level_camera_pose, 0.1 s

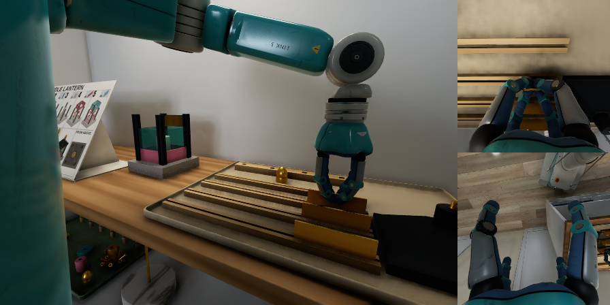R 369 -65 -113, 0 100 0, -15 0 99, 126, tips 0 -73 123, 72 0 123, 0 72 123, -72 0 123. L 185 147 330, 0 100 0, 96 0 28, 4, tips 0 9 123, 9 0 123, 0 -9 123, -9 0 123. Base. Head 51 12. Camera 985, 0 21 98, 100 0 0
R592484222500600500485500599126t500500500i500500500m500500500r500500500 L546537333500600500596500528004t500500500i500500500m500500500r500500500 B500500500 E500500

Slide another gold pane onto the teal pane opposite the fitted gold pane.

L546532333500600500596500528000t500489493i485500490m500517490r517500490
